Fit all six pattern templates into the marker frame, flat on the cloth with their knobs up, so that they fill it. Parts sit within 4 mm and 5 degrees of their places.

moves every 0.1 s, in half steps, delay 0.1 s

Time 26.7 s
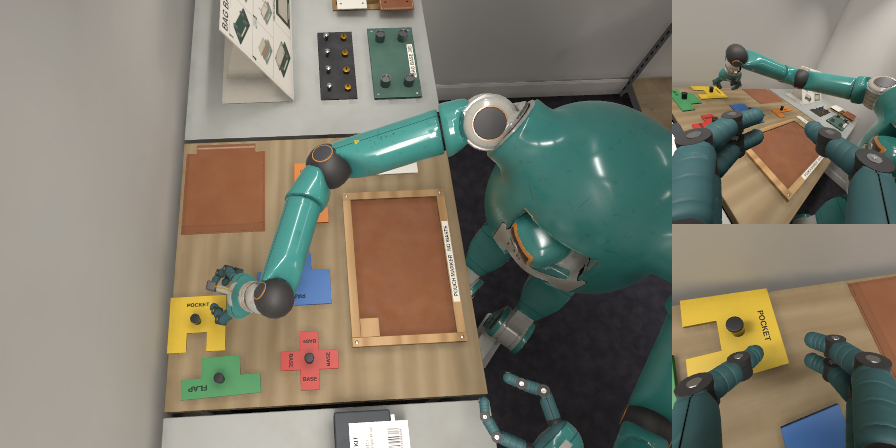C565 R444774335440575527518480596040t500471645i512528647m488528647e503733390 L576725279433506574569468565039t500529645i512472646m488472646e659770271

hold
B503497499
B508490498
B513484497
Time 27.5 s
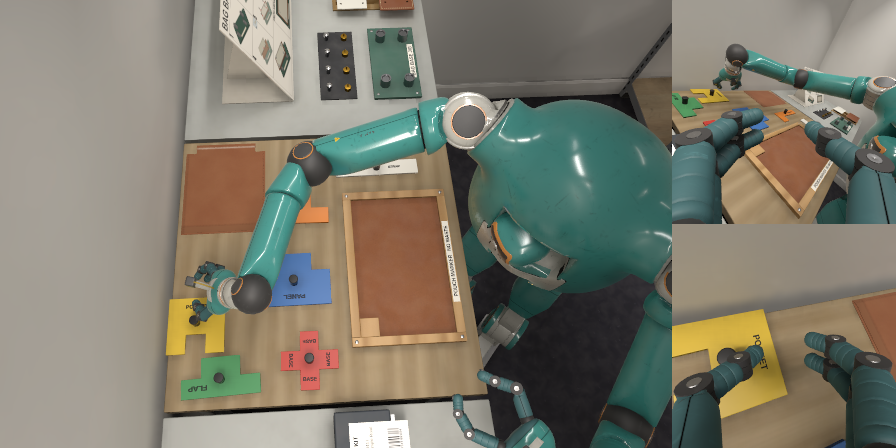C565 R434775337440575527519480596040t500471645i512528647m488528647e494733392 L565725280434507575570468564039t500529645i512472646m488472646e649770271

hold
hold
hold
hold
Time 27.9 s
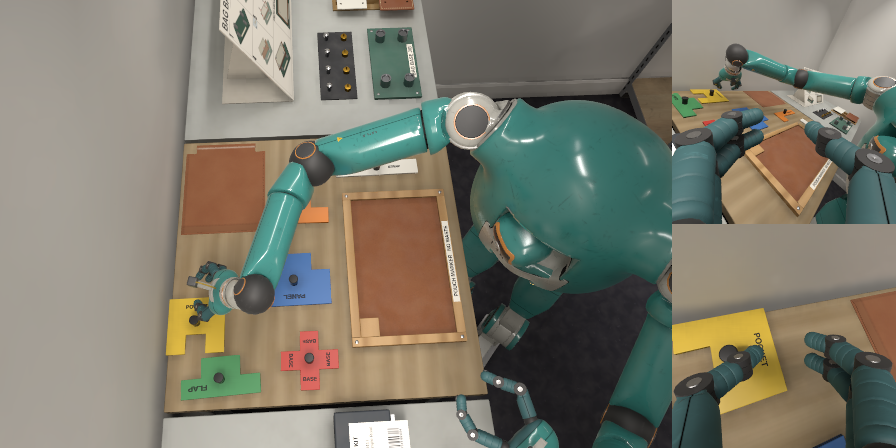C565 R435774337440575527519480596040t500471645i512528647m488528647e494733392 L566725280434506575570468564039t500529645i512472646m488472646e649770271

hold
R503496481500494500500e499490492
R506494463500488500500e498478481
R508490444500484500500e499470468
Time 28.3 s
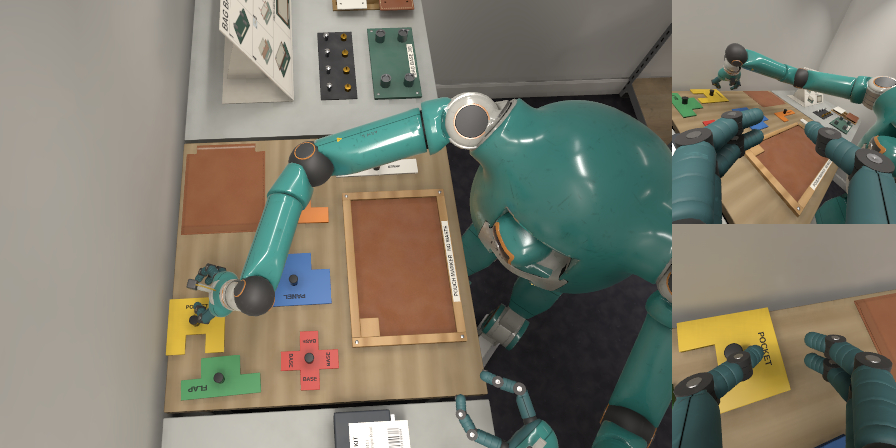C565 R436773334439575526516480597040t500471645i512528647m488528647e494732391 L566725280434506575570468564039t500529645i512472646m488472646e649770271

R509488435501484502500e503474457
R504502448500488500500
R496512471500494500500
R495512489
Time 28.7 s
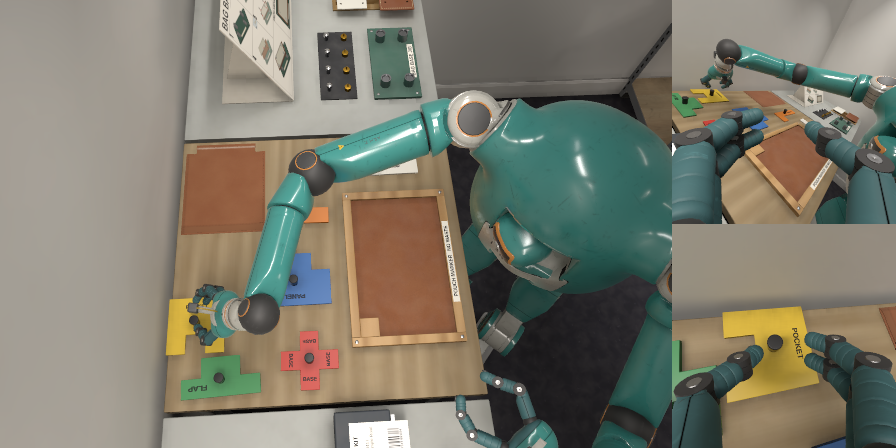C565 R436773323437575520507480598040t500471645i512528647m488528647e495727383 L566725280434506575570468564039t500529645i512472646m488472646e649770271

hold
hold
hold
R494512501t500504500i500495500m500495500
R487524499t500505500i500494500m500494500
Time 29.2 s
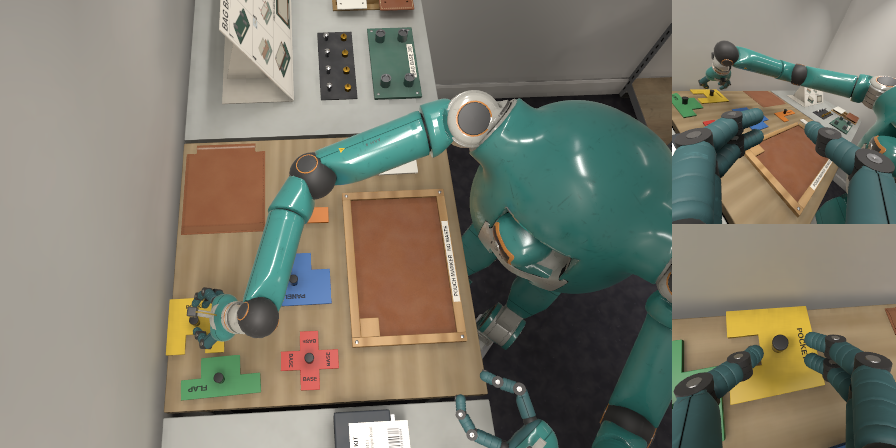C565 R436774322436575520506480598040t500471645i512528647m488528647e495728382 L566725280434506575570469564039t500529645i512472646m488472646e649770271

R485532500t500505500
R485534500t500502500i500499500m500499500
R487530501t500505499i500495499m500495499
R491524500t500502500i500498500m500498500
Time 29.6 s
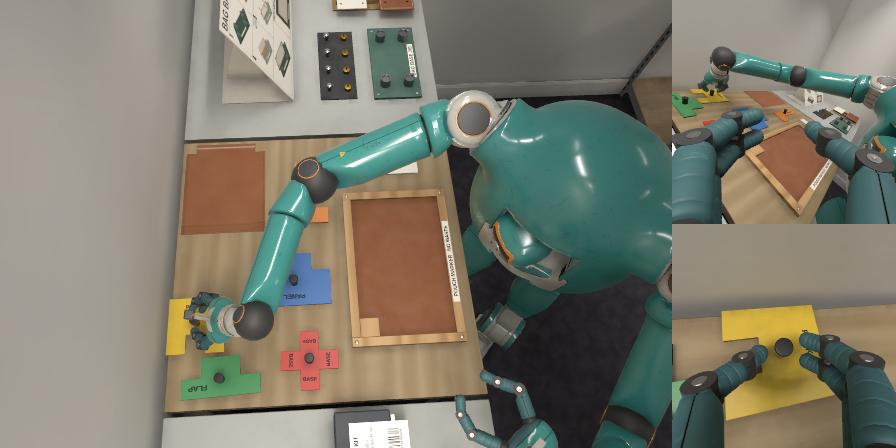C565 R433780322436575520506479598030t500476645i512523647m488523647e496730380 L566725280434506575570468564039t500529645i512472646m488472646e649770271

R496514500t500506499i500495499m500495499
Rt500499500i500499500m500499500
Rt500499500i500501500m500501500
Rt500503500i500497500m500497500
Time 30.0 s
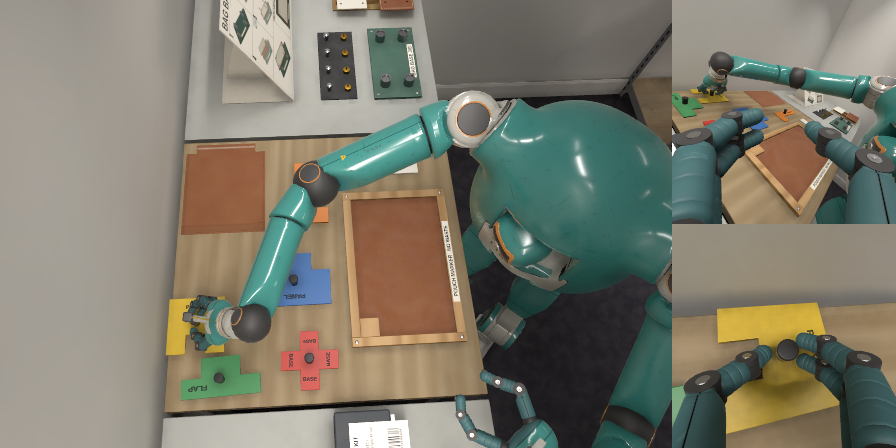C565 R432783322436575520506479598023t500479645i512519646m488519646e497732379 L566725280434506575570468564039t500529645i512472646m488472646e649770271

Ri500496500m500496500
Rt500504500
Rt500504500i500495500m500495500
Rt500504500i500495500m500496500
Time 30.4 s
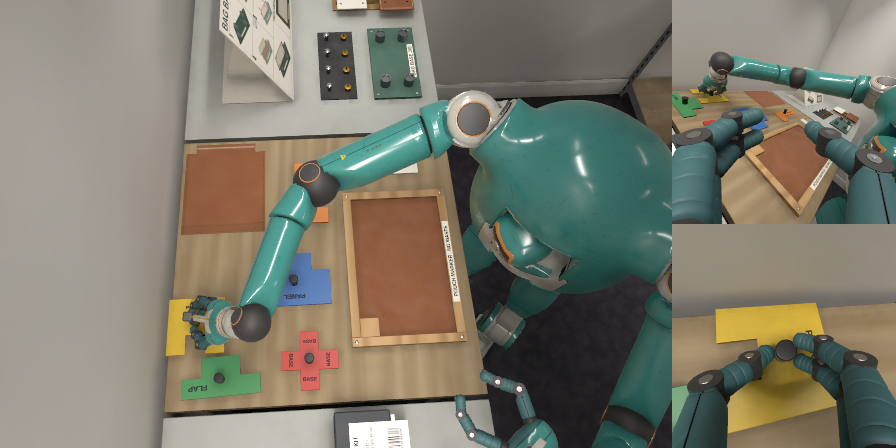C565 R432783322436575520506480598017t500483645i512516647m488516646e497731380 L566725280434506575570468564039t500529645i512472646m488472646e649770271

Ri500499500m500496500
Rt500498500i500501500m500495500
Rt500498500m500495500
Rt500503499i500496499m500498499
Rt500512496i500490497m500495497
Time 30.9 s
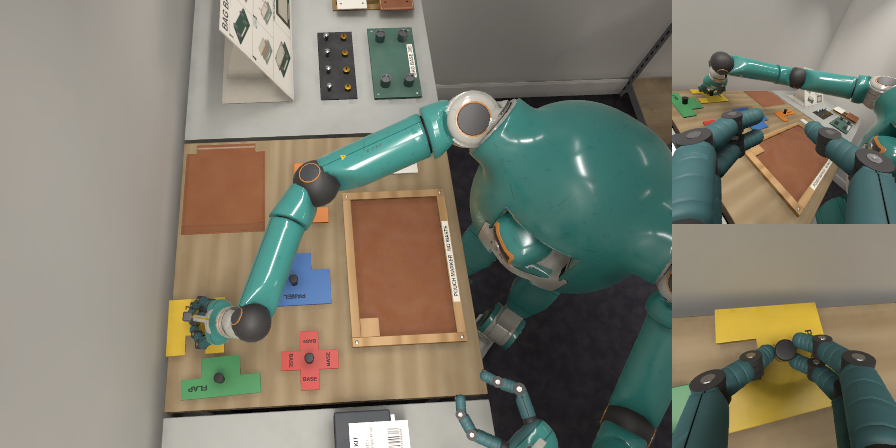C565 R432783322436575520506480598014t500482645i512516647m488512647e497731380 L566725280434506575570468564039t500529645i512472646m488472646e649770271

R500498500t500514495m500495497
R500488500t500511496i500492497
R500476500t500511496i500491497m500493498
R500464500t500512495i500489496m500491497
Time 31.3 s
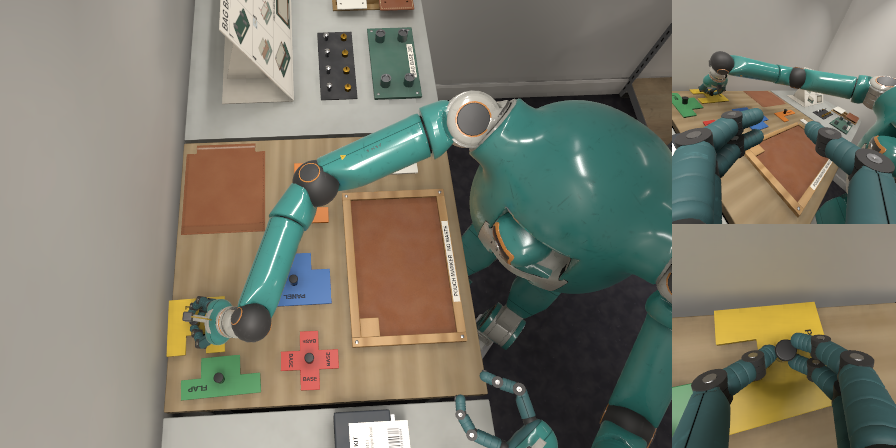C565 R432782322436575520506479598011t500485645i512515647m488511646e497731380 L566725280434506575570468564039t500529645i512472646m488472646e649770271

R502458499t500513495
R501462497t500515494i500487495m500490496
R500474500t500516492i500486494m500489494
R500488500t500518491i500485493m500487494
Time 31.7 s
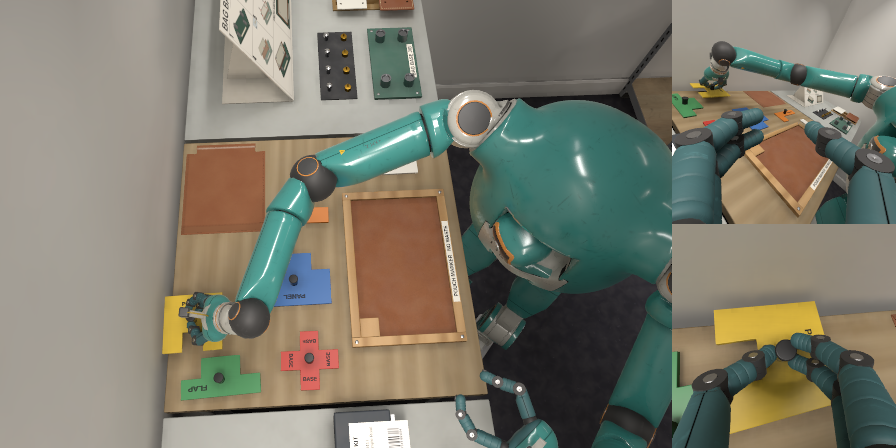C565 R432774322436575520506480598010t500486645i512515647m488511646e496727380 L566725280434506575570469564039t500529645i512472646m488472646e649770271

Ri500484493
Rt500518492i500484494
hold
R502498499500498500500
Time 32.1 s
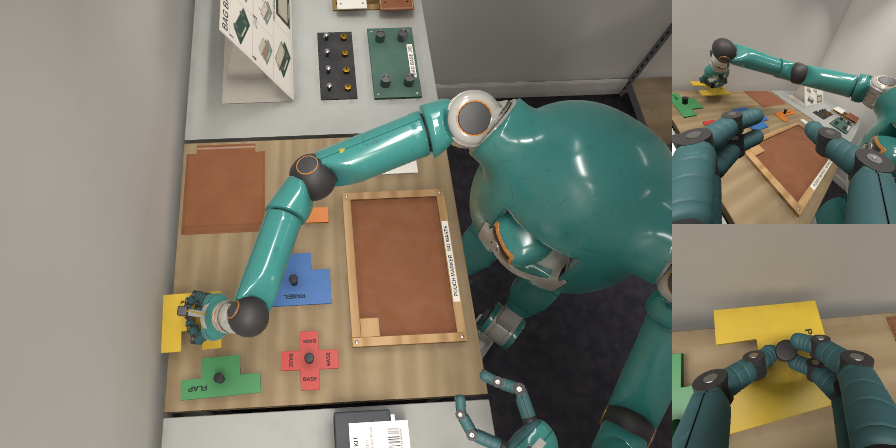C565 R432773322436575520506480598009t500486645i512514646m488511646e495727380 L566725280434506575570468564039t500529645i512472646m488472646e649770271

R509494500500492500500
R517490504499486498500
R531486506500480496500
R541486508500472496500
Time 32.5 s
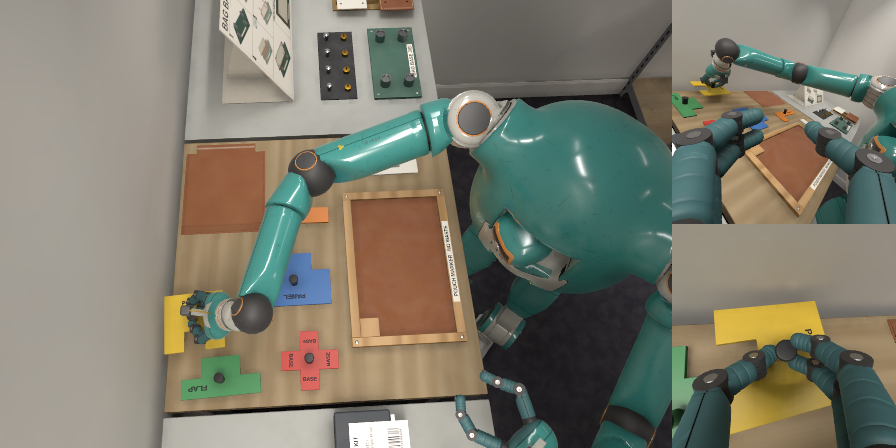C565 R434772322436575516501480598009t500486645i512514647m488511646e494726384 L566725280434506575570468564039t500529645i512472646m488472646e649770271

R550490509501466497500
R555498511500464500500
R556500508500462500500
R553500507500462500500
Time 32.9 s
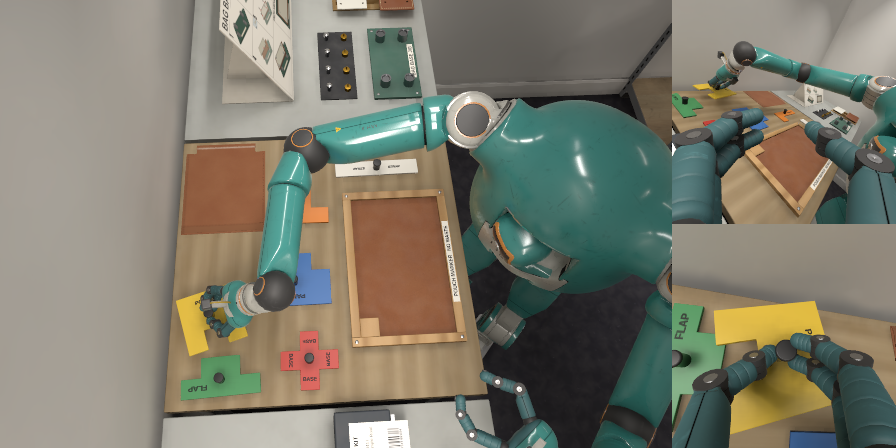C565 R444770324435576501478479595009t500486645i512514647m488511646e492725397 L566725280434506575570468564039t500529645i512472646m488472646e649770271

R553498507502462499500
R553500507502462499500
R552500508500462500500
R550500509500462500500
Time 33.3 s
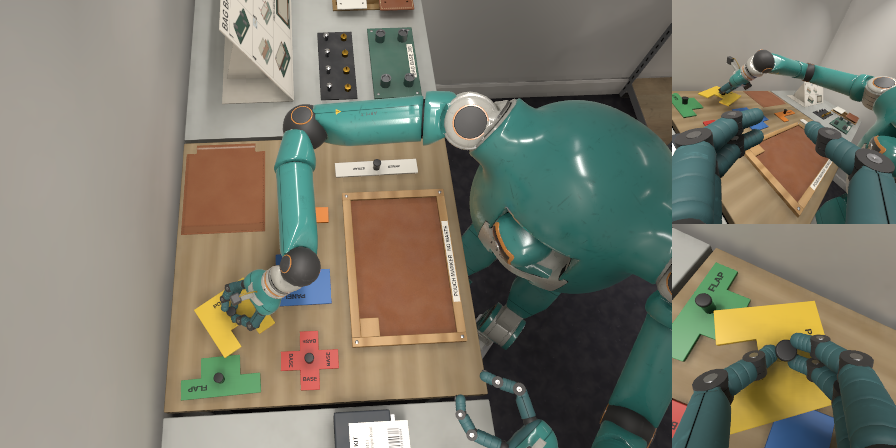C565 R456770325438576484452479585009t500486645i512514647m488511646e491723409 L566725280434506575570468564039t500529645i512472646m488472646e649770271

R550500509500462500500
R549500507502462499500
R551500506502462499500
R551500506500462500500
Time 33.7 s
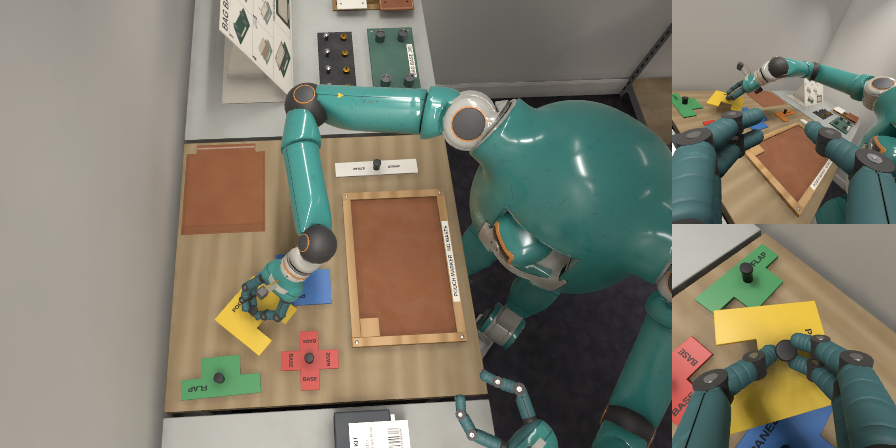C565 R467771326445577467430478568009t500486645i512514647m488511646e492719419 L566725280434506575570468564039t500529645i512472646m488472646e649770271

R549502507499462498500
R549500507500462500500
R549500507500462500500
R551500506502462499500
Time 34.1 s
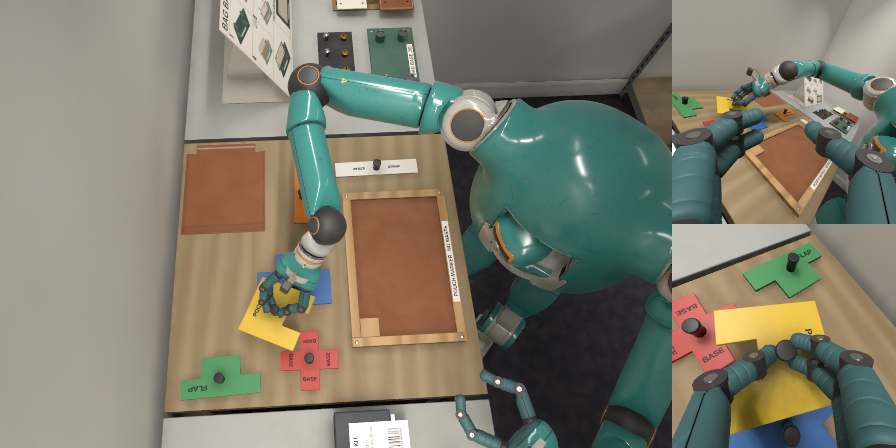C565 R478771327456577453414478546009t500486645i512514647m488511646e493715428 L566725280434506575570468564039t500529645i512472646m488472646e649770271

R551500506502462499500
R553502507500462500500
R553502507500462500500
R553500505502462499500
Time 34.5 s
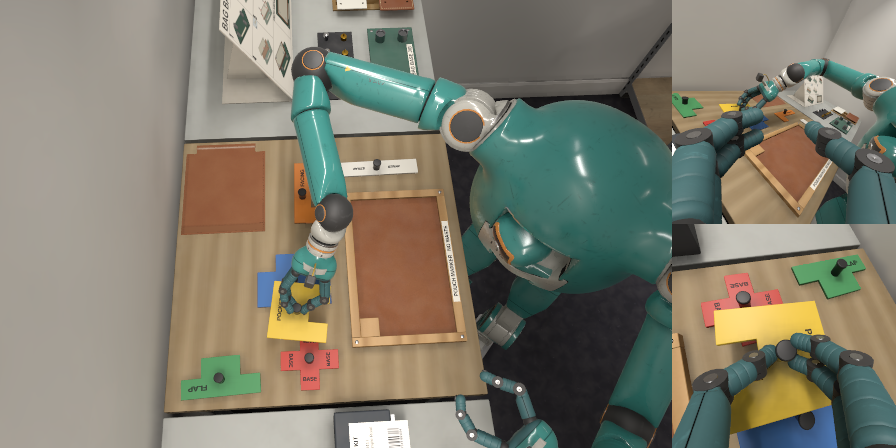C565 R489771328471577444404478519009t500486645i512514647m488511646e495710434 L566725280434506575570468564039t500529645i512472646m488472646e649770271

R553500505502462499500
R554500505499462498500
R553500505499462498500
R551500506500462500500
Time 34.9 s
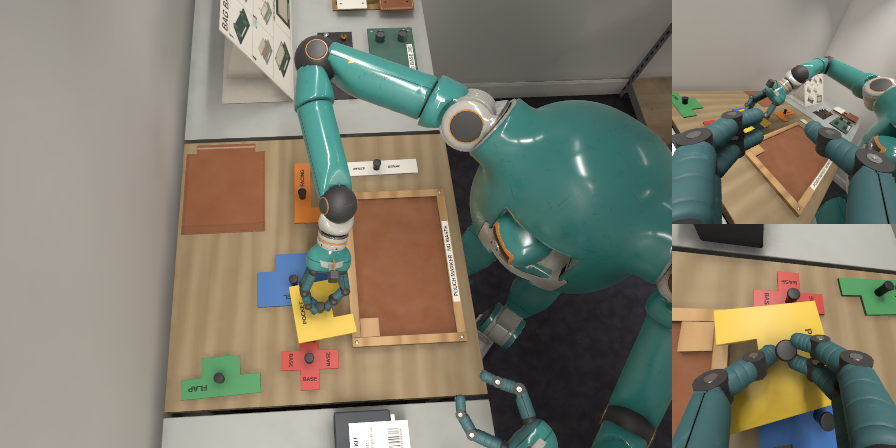C565 R501771329488578438403479492009t500486645i512514647m488511646e497706437 L566725280434506575570468564039t500529645i512472646m488472646e649770271

R550500504500460500500
R552500504502460499500
R549500503502462499500
R550500504500462500500
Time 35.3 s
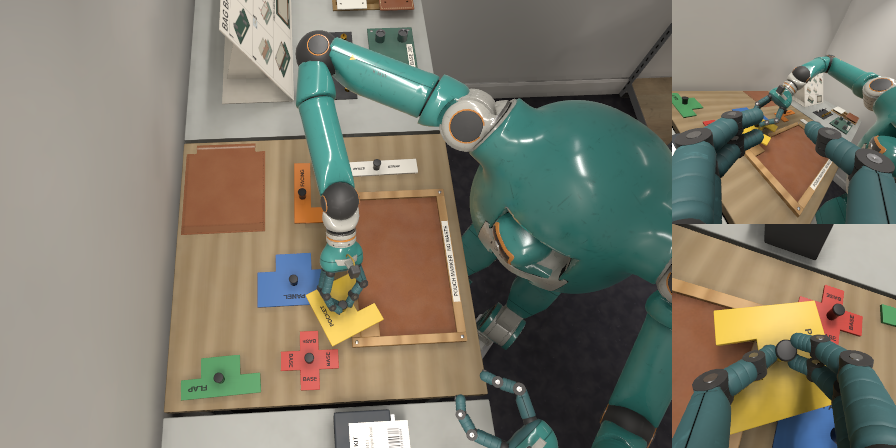C565 R512771330506578438409479465009t500486645i512514647m488511646e497704437 L566725280434506575570468564039t500529645i512472646m488472646e649770271

R548500505500462500500
R550500504500460500500i500483493
R549500503500460500500
R546500502500460500500
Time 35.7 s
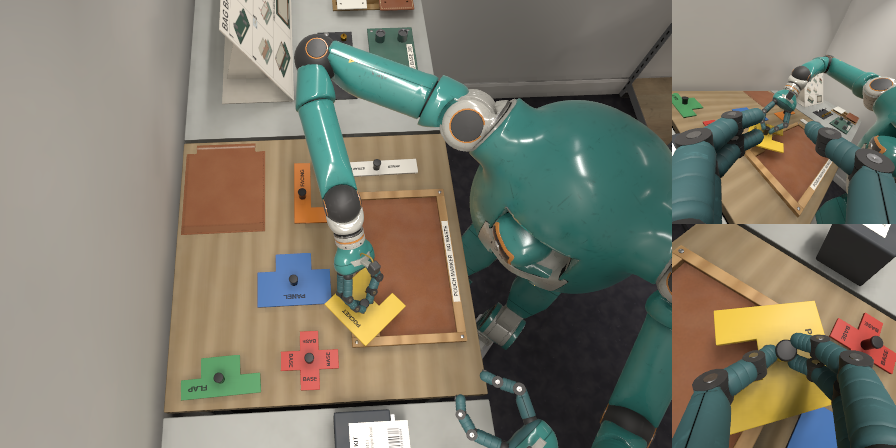C565 R523771331524578442422480441009t500486645i512514647m488511646e496706436 L566725280434506575570468564039t500529645i512472646m488472646e649770271

R546500502500462500500e490512478
R549500503500462500500
R549500503502462499500
R549500503502462499500
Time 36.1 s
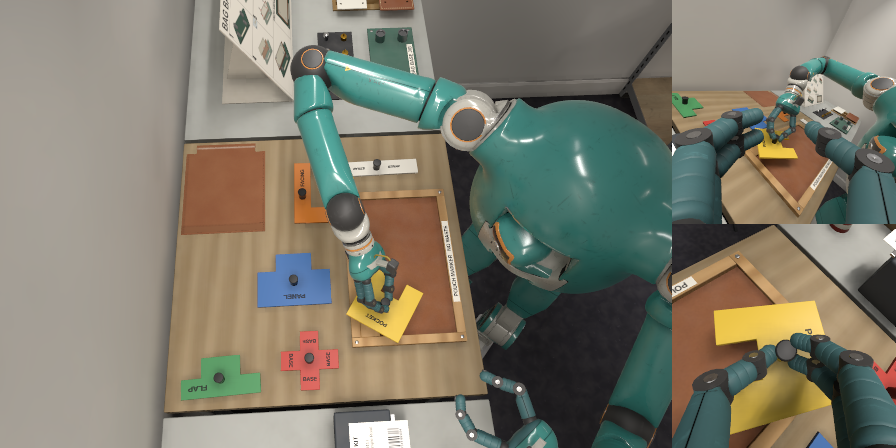C565 R534772332539578452442480421009t500486645i512514647m488511646e494709431 L566725280434506575570468564039t500529645i512472646m488472646e649770271

R549500503500462500500
R551500502500462500500
R553500501500462500500
R553504501500462500500
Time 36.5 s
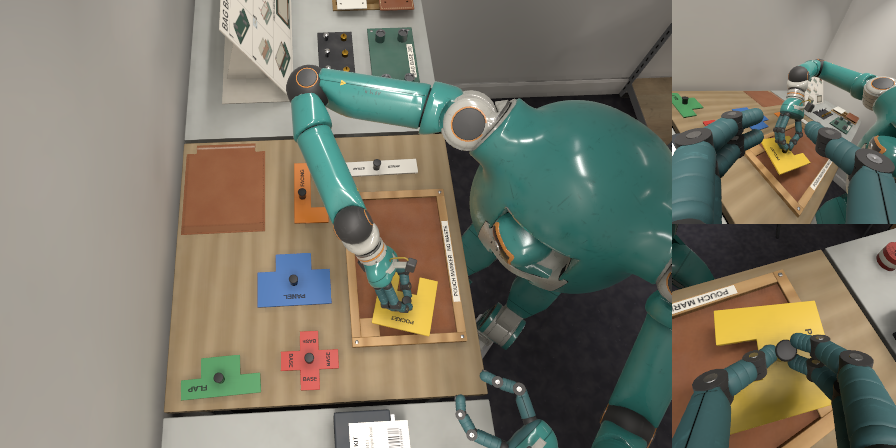C565 R545772333551579465466481408009t500486645i512514647m488511646e492715423 L566725280434506575570468564039t500529645i512472646m488472646e649770271

R545518502500468500500
R536530502500476500500
R520536502500486500500
R507534501
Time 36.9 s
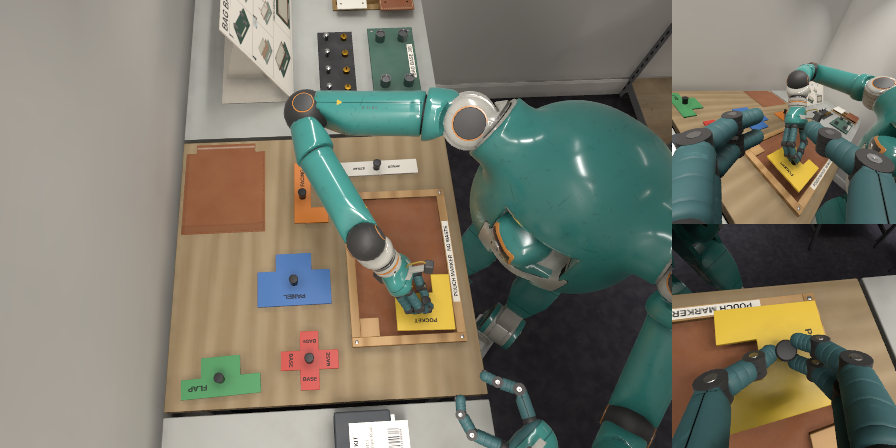C565 R555775333558579478489481402009t500486645i512514647m488511646e491722414 L566725280434506575570468564039t500529645i512472646m488472646e649770271

R500520500
hold
hold
hold
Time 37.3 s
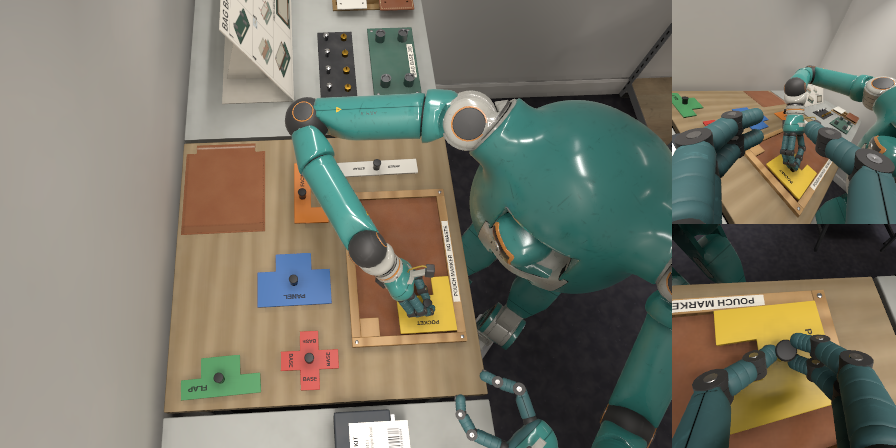C565 R556780334558579479491481402009t500486645i512514647m488511646e492725413 L566725280434506575570469564039t500529645i512472646m488472646e649770271

R499498498502502499500
R499498498503502497500
R499500498
R500504500
R500508500
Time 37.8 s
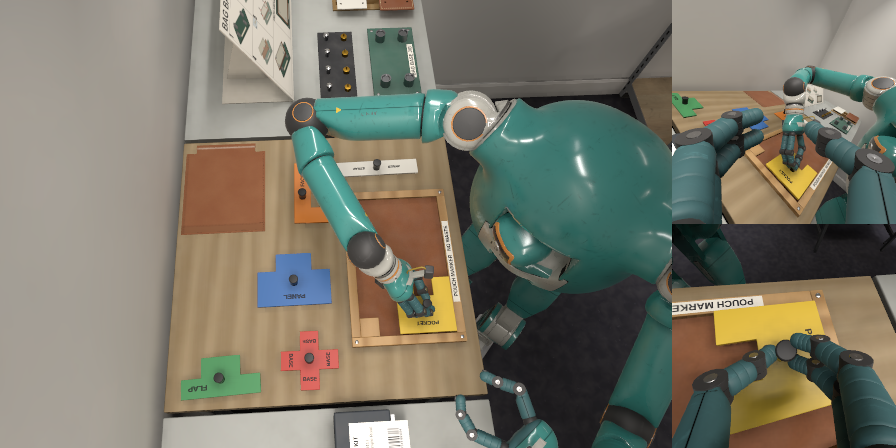C565 R556780333559578480490482402009t500486645i512514647m488511646e492726413 L566725280434506575570468564039t500529645i512472646m488472646e649770271

R500512500
R500512500
R500510500e499498498
hold
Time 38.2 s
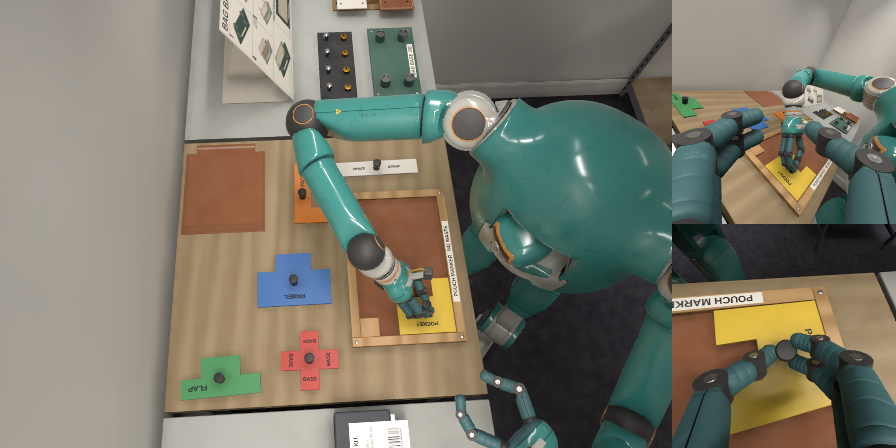C565 R556782333559578480490482402009t500486645i512514647m488511646e492727413 L566725280434506575570468564039t500529645i512472646m488472646e649770271

R498502501t500517492i500483492m500488495
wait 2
Rt500509497i500491497m500494498
Rt500501500i500500501m500499500
Rt500498500i500501500m500501500
Rt500497500i500502500m500503500
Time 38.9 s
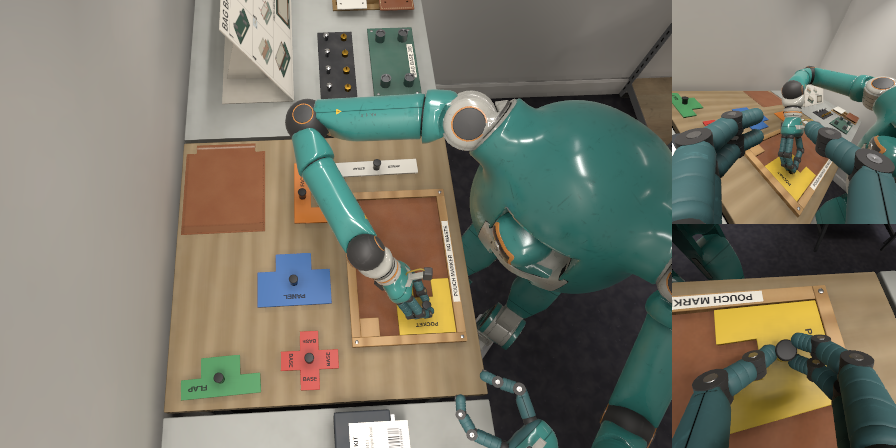C565 R556782333559578480490482402011t500485645i512515647m488512646e492726413 L566725280434506575570468564039t500529645i512472646m488472646e649770271

Rt500496499i500503499m500504499
Rt500497500i500504500m500504500
Ri500503500m500503500
Rm500503500
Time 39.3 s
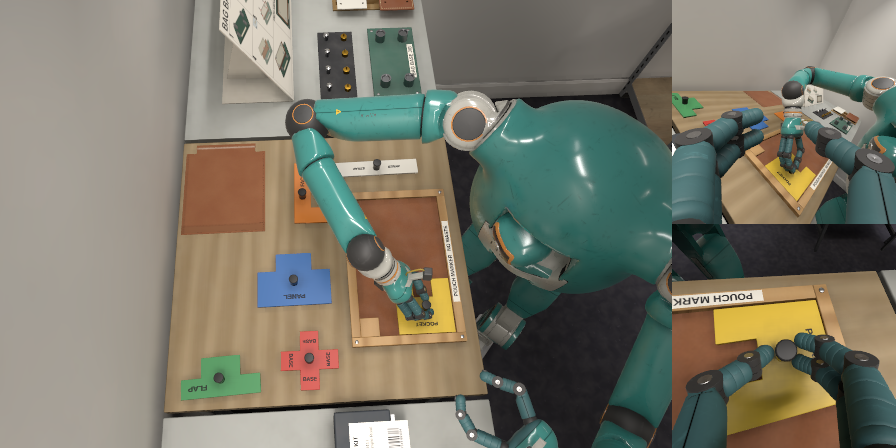C565 R556783333559578480490482402019t500481645i512519647m488515646e492726413 L566725280434506575570468564039t500529645i512472646m488472646e649770271

R498490501t500492501i500508500m500510501
R494474502t500490501i500509500m500511501
R486456502500504500500t500491500
R471444499500510500500i500504500m500506500
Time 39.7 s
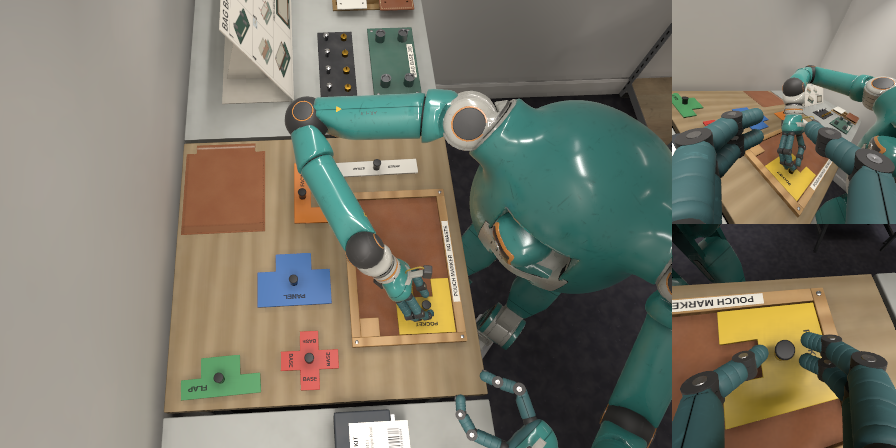C565 R555779334559578480490482402034t500474646i512526647m488524647e492725413 L566725280434506575570468564039t500529645i512472646m488472646e649770271

R456452495500518500500m500503500
R443474485500528500500
R437494480500536500500
R434502479499538498500
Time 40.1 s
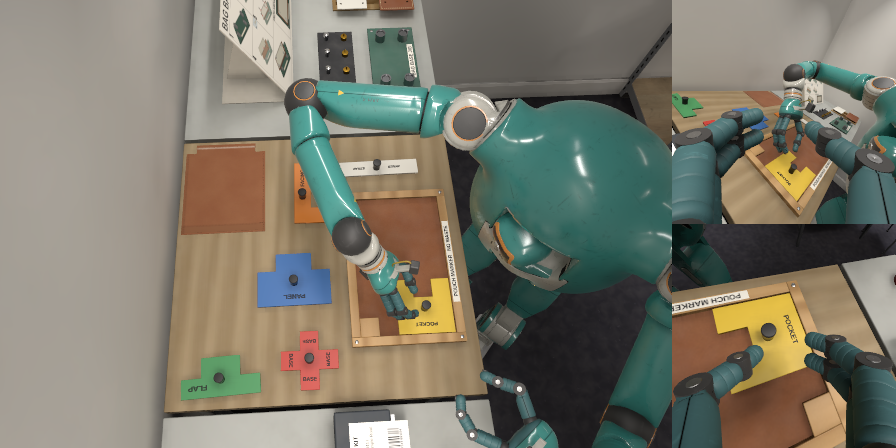C565 R545771331555578470474482405040t500471645i512528647m488528647e492718419 L566725280434506575570469564039t500529645i512472646m488472646e649770271

R434502479497540499500
R437500480498538501500
R436500478498538501500e504478518
R438500477500538500500
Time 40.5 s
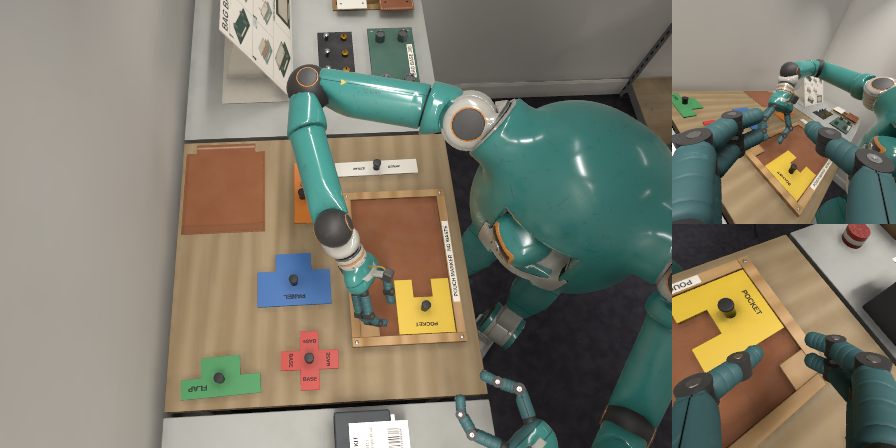C565 R531771327545577455448481416040t500471645i512528647m488528647e493714425 L566725280434506575570468564039t500529645i512472646m488472646e649770271

R437500480500540500500
R437500480498540501500
R437500480498538501500
R436500478500538500500
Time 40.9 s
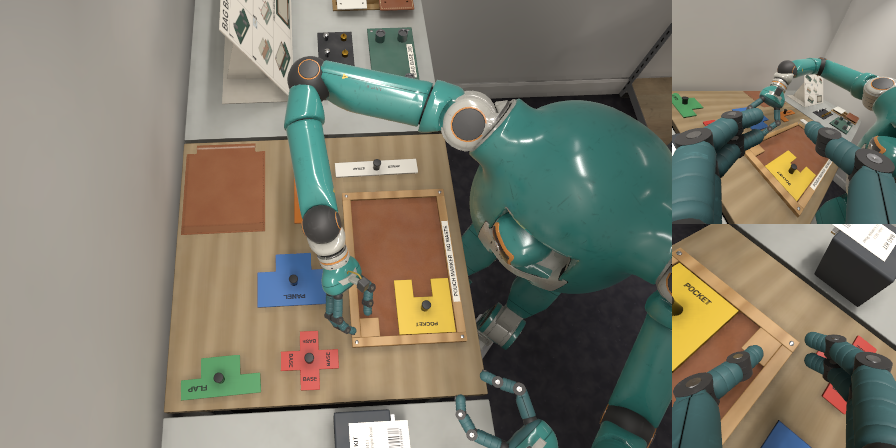C565 R517771322530577444427480435040t500471645i512528647m488528647e493711427 L566725280434506575570469564039t500529645i512472646m488472646e649770271

R435500476500538500500
R435500476498538501500
R435500476498540501500
R433500477498540501500
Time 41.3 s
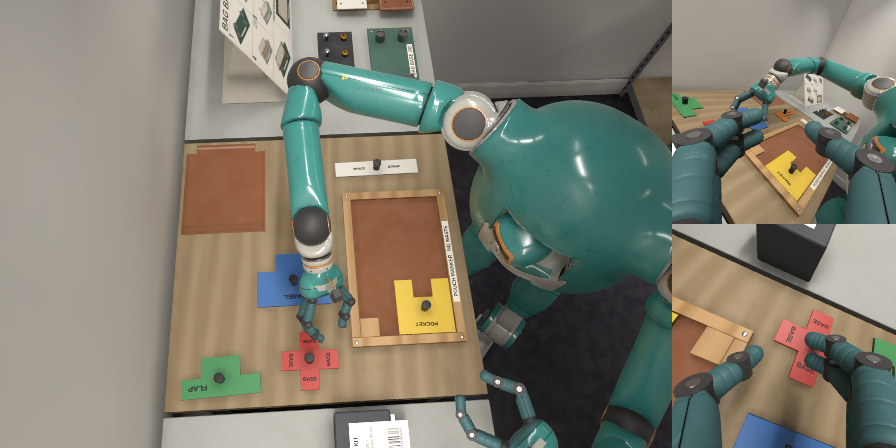C565 R502771317513577437412480458040t500471645i512528647m488528647e493711427 L566725280434506575570468564039t500529645i512472646m488472646e649770271

R433500477498538501500
R436500478501538502500
R438500477501540502500
R438500477498540501500
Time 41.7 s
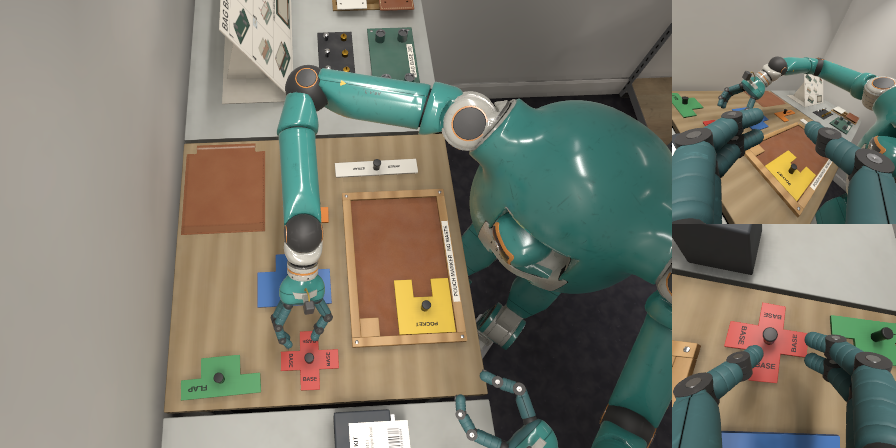C565 R488771312494576436403479484040t500471645i512528647m488528647e492713423 L566725280434506575570468564039t500529645i512472646m488472646e649770271

R436502478498540501500
R436500478500538500500
R437500475500538500500
R437500475498540501500
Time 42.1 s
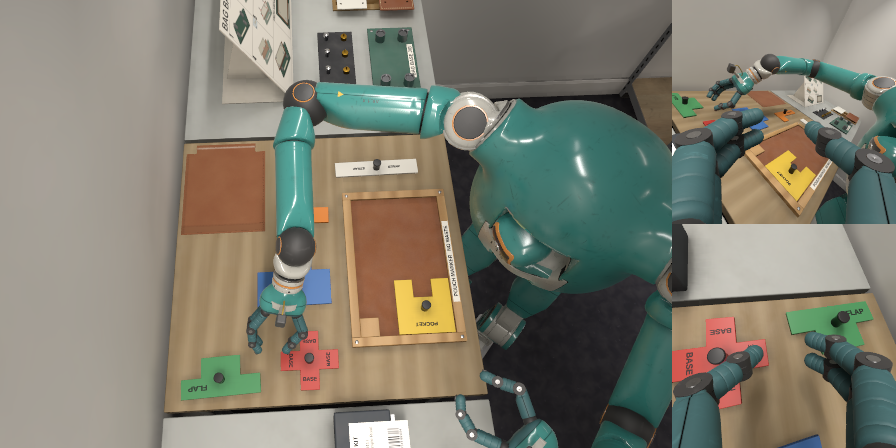C565 R474771307476576440403479512040t500471645i512528647m488528647e491717417 L566725280434506575570468564039t500529645i512472646m488472646e649770271

R438500477499540503500
R437500475499538503500
R439502476500536500500
R445504478500534500500
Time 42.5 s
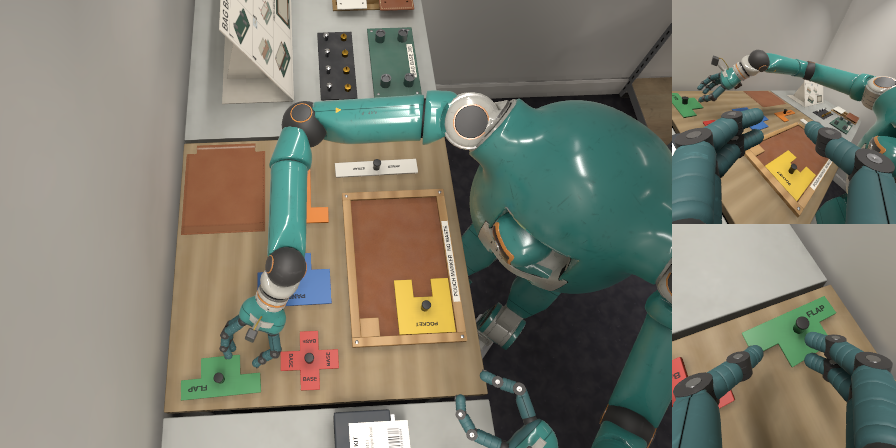C565 R460771302459575448411478539040t500471645i512528647m488528647e491721408 L566725280434506575570469564039t500529645i512472646m488472646e649770271

R454508481498526501500
R468514486498516501500
R481514491500508500500
R492508497
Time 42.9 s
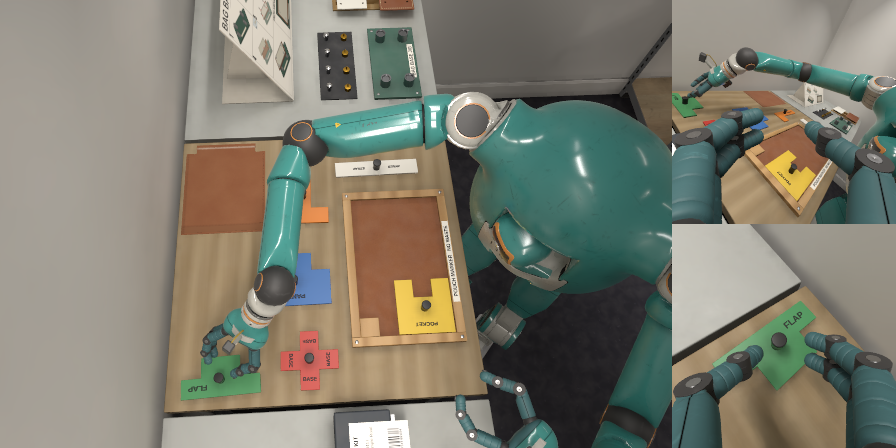C565 R451773298451575455419479554040t500471645i512528647m488528647e491724399 L566725280434506575570468564039t500529645i512472646m488472646e649770271

hold
hold
hold
R497512493t500505500i500494500m500495500
R495526485
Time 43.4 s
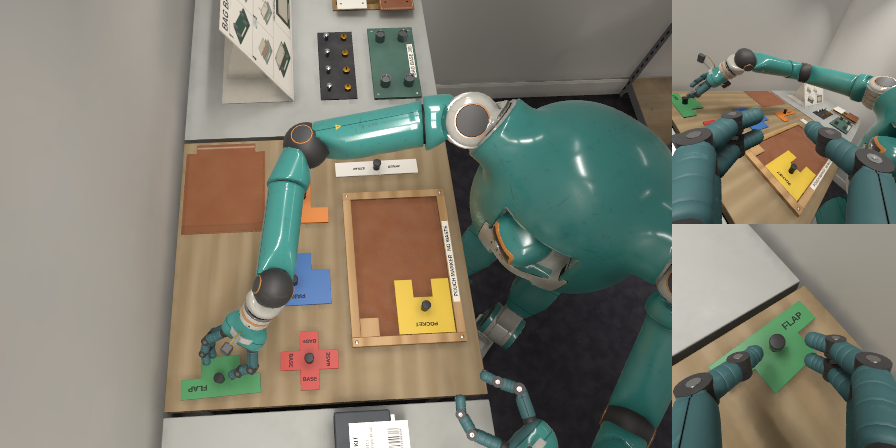C565 R450774298451575456419479554040t500471645i512528647m488528647e492725398 L566725280434506575570469564039t500529645i512472646m488472646e649770271

R495536483m500495500
R493536483i500499500m500499500
R494532487t500505499i500495499m500496499
R496526491t500503500i500498500m500497500
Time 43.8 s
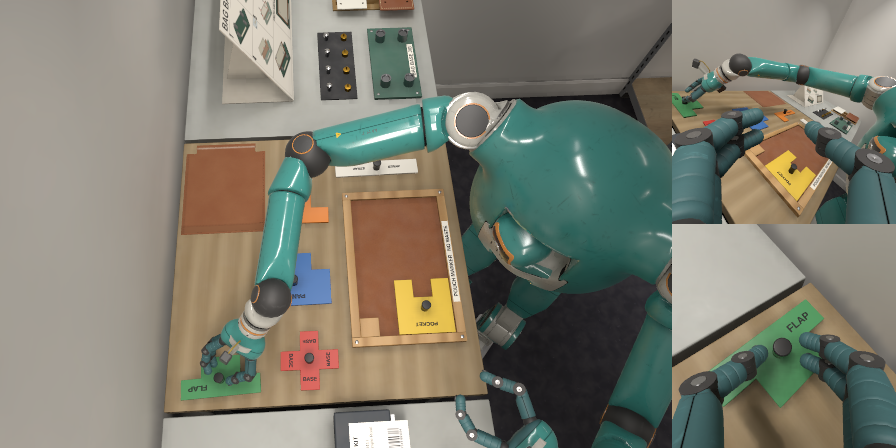C565 R449780295451575456419478554030t500476645i512523647m488523647e493728394 L566725280434506575570468564039t500529645i512472646m488472646e649770271

R498514496t500505499i500494499m500495499
Rt500500501i500499500m500499500
Ri500501500
Rt500502500i500497500m500497500
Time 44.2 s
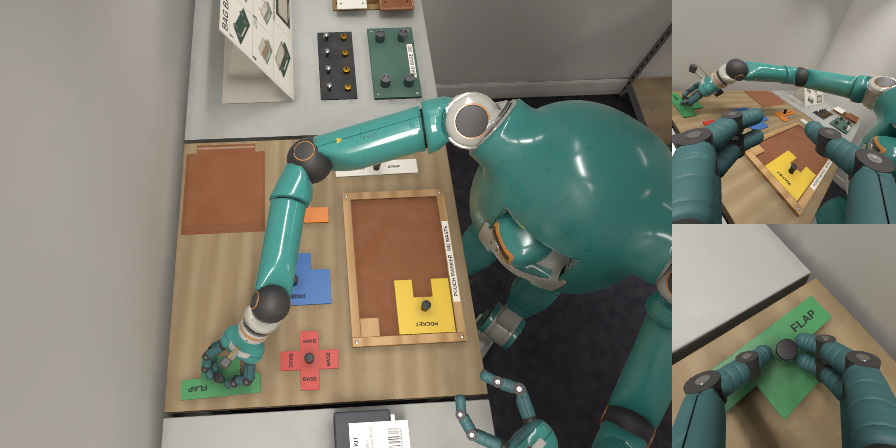C565 R448784294451575456419478554024t500479646i512519646m488520646e493730392 L566725280434506575570469564039t500529645i512472646m488472646e649770271

Rt500505500i500495500m500496500
Ri500495500
Rt500504500i500495500m500496500
Rt500499500i500500499m500496500
Rt500499500i500501500
Rm500496501
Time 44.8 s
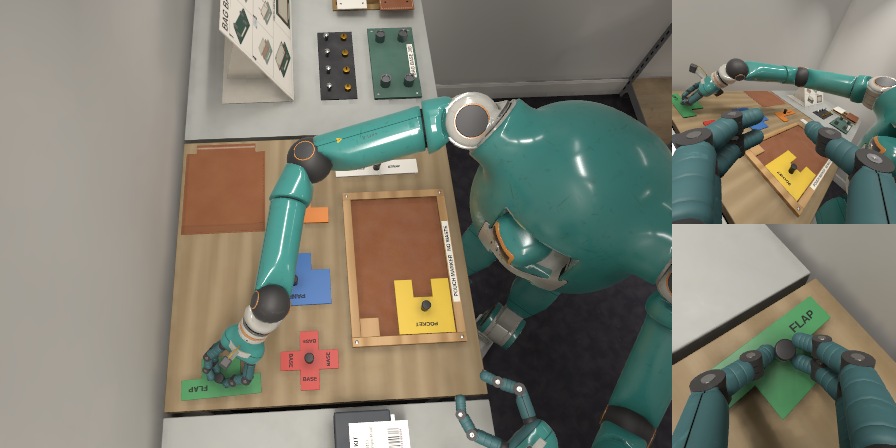C565 R448784294451575456419478554016t500482646i512516646m488514646e493730392 L566725280434506575570468564039t500529645i512472646m488472646e649770271

Rm500496500
Rm500496500
Rm500494500
Rt500504499i500497499m500497499
Rt500509497i500494498m500495498
R500498500t500510497i500493498m500495497
R500488500t500510496i500494498m500494497
R500476500t500511495i500492497m500492496
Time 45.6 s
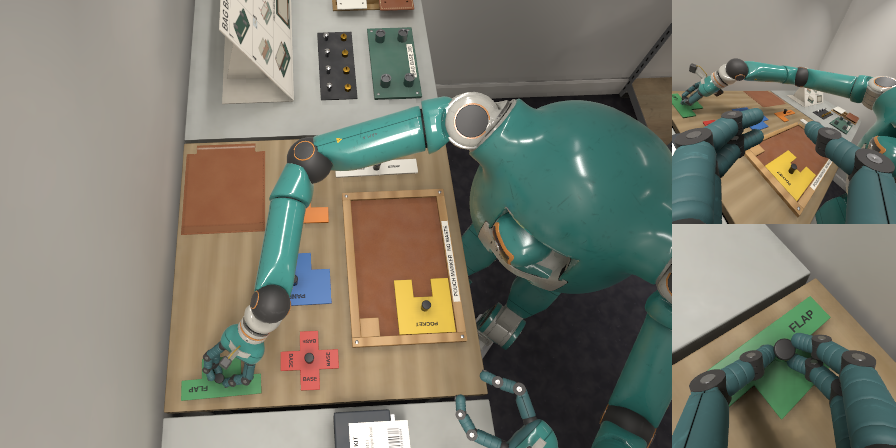C565 R448784294451575456419478554012t500484645i512515646m488510647e493730392 L566725280434506575570468564039t500529645i512472646m488472646e649770271

R500464500t500512495i500491497m500490496
R500460500
R502464499t500513494i500489496m500489495
R502476499t500515493i500488495m500488494
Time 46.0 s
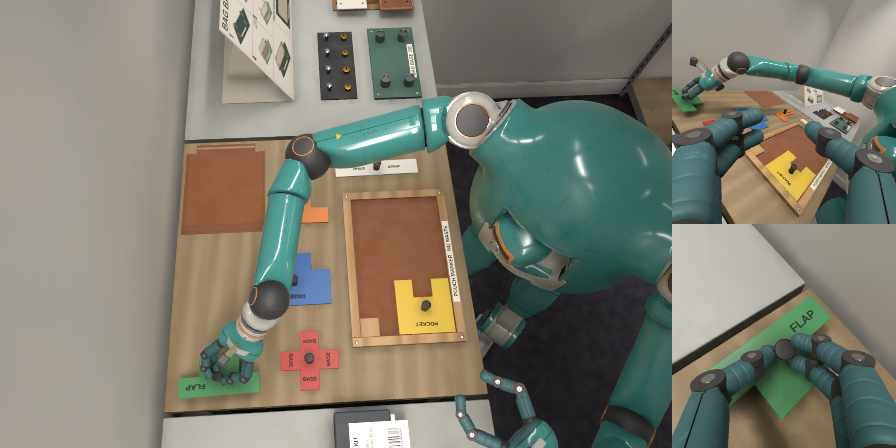C565 R448777294451575456419478554011t500484645i512515646m488510646e492727393 L566725280434506575570469564039t500529645i512472646m488472646e649770271

R500488500t500517492i500487495m500487494
hold
Rt500517492i500487495m500487494
hold
